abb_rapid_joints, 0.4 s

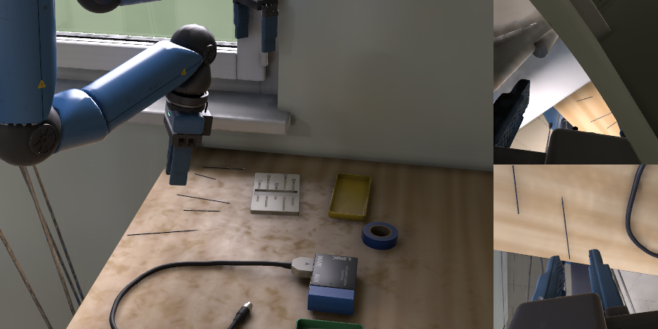R joints -18 -14 117 5 -111 36, 300 -127 908, -16 4 -99, -29 -96 1, 29. L joints -13 32 82 0 -114 13, 595 99 1036, 0 0 -100, 0 -100 0, 94. Torso joints 792. Camera -174 -1144 1507, 46 76 -46, 86 -52 0
T_ROB_R: MoveAbsJ [-17.5,-13.9,116.6,5.1,-110.6,35.9], vmax, fine, tool0;
T_ROB_R: g_MoveTo 28.9;
T_ROB_L: MoveAbsJ [-12.8,31.7,81.8,0.0,-113.5,12.8], vmax, fine, tool0;
T_ROB_L: g_MoveTo 94.0;
Set_torso [792.4];

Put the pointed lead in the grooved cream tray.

T_ROB_R: MoveAbsJ [-23.5,-15.4,107.6,10.2,-102.3,46.3], vmax, fine, tool0;
T_ROB_L: MoveAbsJ [-12.8,31.7,81.7,0.0,-113.5,12.8], vmax, fine, tool0;
